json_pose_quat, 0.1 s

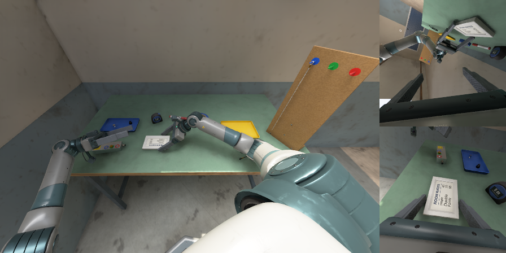R 643 -214 870, 43 61 -67, 82 -57 0, 108. L 654 -68 1039, -23 -97 8, 81 -24 -53, 128. Camera 123 -49 1492, 59 -42 -69, -58 -82 0
{"right": {"position": [0.643, -0.214, 0.870], "rotation": [0.186, -0.810, -0.423, -0.362], "gripper": 0.108}, "left": {"position": [0.654, -0.068, 1.039], "rotation": [0.277, 0.395, 0.551, -0.681], "gripper": 0.128}}

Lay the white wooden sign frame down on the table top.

{"right": {"position": [0.644, -0.214, 0.870], "rotation": [0.185, -0.811, -0.423, -0.358], "gripper": 0.128}}
